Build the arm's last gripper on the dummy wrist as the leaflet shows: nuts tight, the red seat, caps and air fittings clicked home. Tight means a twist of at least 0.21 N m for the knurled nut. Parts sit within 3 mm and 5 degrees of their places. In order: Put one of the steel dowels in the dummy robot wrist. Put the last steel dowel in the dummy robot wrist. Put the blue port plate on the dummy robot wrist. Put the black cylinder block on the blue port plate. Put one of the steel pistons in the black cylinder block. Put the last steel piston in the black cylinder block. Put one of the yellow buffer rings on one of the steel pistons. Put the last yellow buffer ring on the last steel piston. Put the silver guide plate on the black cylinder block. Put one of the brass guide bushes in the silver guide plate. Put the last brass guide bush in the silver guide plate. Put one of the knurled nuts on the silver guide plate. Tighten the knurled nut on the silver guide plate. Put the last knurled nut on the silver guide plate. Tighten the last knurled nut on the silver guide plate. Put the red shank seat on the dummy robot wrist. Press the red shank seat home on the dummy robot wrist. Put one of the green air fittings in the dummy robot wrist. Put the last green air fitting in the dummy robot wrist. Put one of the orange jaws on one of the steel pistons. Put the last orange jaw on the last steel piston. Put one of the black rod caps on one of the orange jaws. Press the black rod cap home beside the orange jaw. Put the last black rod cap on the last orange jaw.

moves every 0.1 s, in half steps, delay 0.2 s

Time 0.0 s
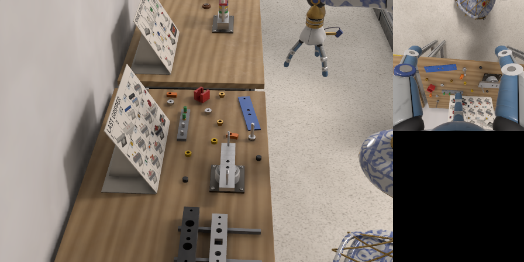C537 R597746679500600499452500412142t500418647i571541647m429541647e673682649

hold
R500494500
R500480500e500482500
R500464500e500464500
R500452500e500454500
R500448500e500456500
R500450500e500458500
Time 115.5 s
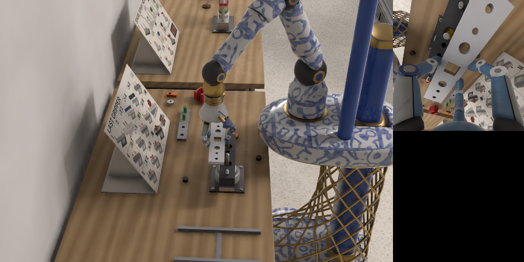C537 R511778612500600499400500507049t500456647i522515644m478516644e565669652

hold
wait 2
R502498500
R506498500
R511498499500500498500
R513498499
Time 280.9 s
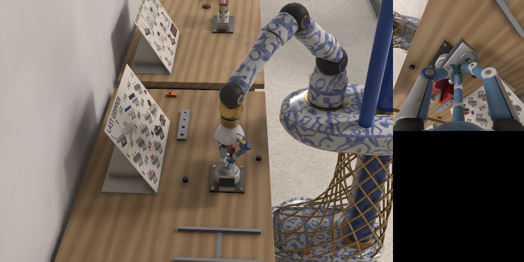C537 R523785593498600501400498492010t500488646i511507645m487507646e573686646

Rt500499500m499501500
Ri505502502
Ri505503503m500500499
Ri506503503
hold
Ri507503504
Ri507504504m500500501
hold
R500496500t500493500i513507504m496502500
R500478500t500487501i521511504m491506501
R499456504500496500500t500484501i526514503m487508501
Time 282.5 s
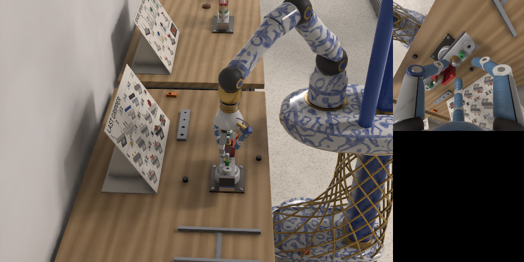C537 R522773598498600500402498482049t500469647i531518647m474515647e576682651

R466522601502466499500
R466526601502466499500
R466528603502468499500
R466528601502468500500
R468528601500466500500
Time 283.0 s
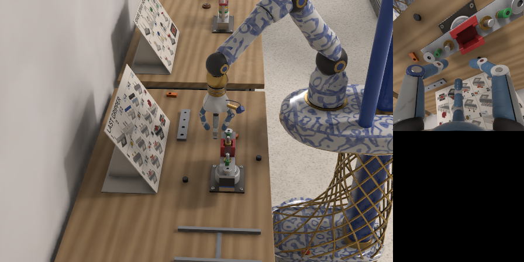C537 R512777625499600500412499452047t500469647i528516647m473516647e574677665

R468526601500466500500
R466526601502466500500
R466528601502466499500
R466528601502466499500
R466528601500466500500
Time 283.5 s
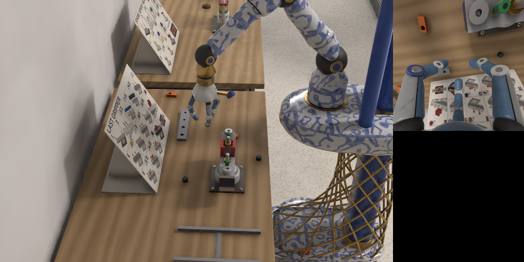C537 R504785652499600500431499427047t500469647i528516647m473516647e569678677

R468528601500466500500
R468526601502466500500
R466526601502466500500
R466528601502466500500
R468528601500468500500
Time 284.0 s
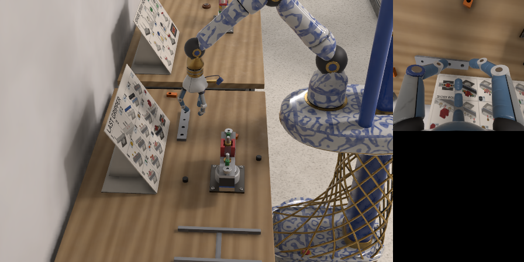C537 R494792679500600500458500409047t500469647i528516647m473516647e562683690

R469528599500468500500
R468528601502466500500
R467528599502466500500
R466526601502466500500
R466526601500466502500
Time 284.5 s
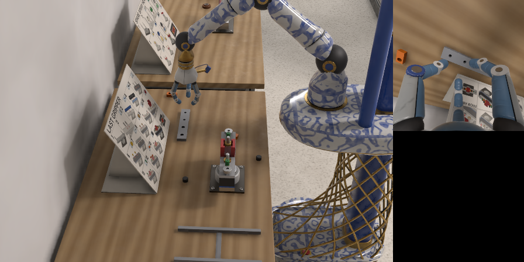C537 R486800706500600500488500401047t500469647i528516647m473516647e556693705

R469528599500466502500
R470528595502468500500
R469524589502470500500
R473520576501474502500
R480516561501480502500
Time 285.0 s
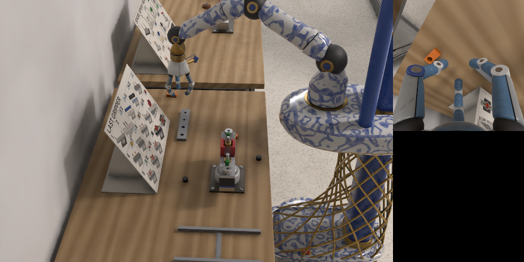C537 R477807733501600499519499402047t500469647i528516647m473516647e550708720

R485512542502486500500
R489508526502490500500
R495504513
R499500504
hold
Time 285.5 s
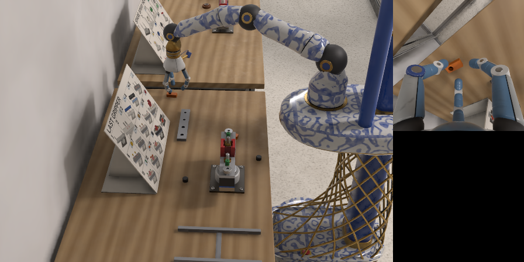C537 R473811745500600500533499406047t500469647i528516647m473516647e547722725

hold
hold
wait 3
R500498498
hold
hold
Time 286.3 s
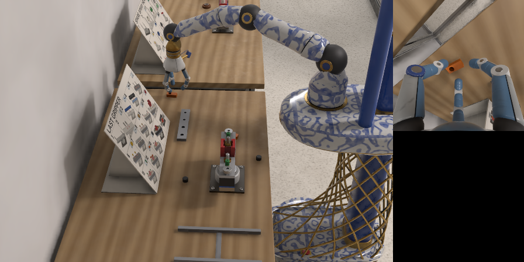C537 R472810746500600500533500406047t500469647i528516647m473516647e547722725

hold
R496508499t500505500i496498500m504498500
R493516496
R491524494i496498500m504498500
R493528494t500504499i495498499m505497499
R497528497t500509497i489494496m511493496
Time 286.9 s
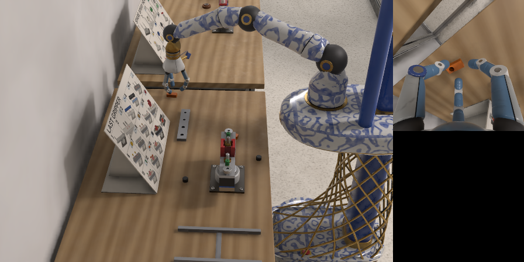C537 R472812745500600500533500406041t500472647i525514647m476514647e547724725

R498522500500500502500t500499500i499500500m499500500
R500516500t500497501i502501501m497502501
R500510500
R500504500
hold
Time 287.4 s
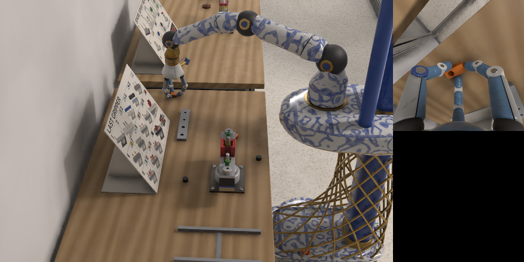C537 R471818744500600500533500406028t500477646i519511645m481511645e545728725

hold
Rt500505500i496497500m505497500
Rt500511500i491495500m509494500
Rt500502499i497498499m503498499
Rt500505497i493496496m507496496
Rt500508495i489494493m511494493
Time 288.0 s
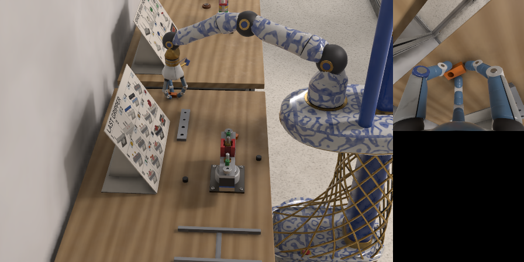C537 R471819744499600500533500406030t500477647i520512646m480512647e545728725

Rt500509496i489493494m512493494
Rt500509497
Rm510493495
Ri490495496
Rt500509495i490494495
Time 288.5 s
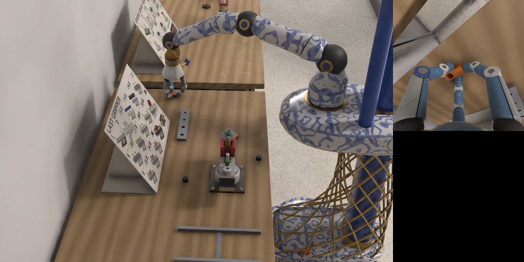C537 R471819744499600500533500406019t500481645i515508644m486509645e545728725

Rt500510495m511492494
R503492495500502500500i489494495
R508480484500506500500
R515470465500512500500
R522466446500518500500
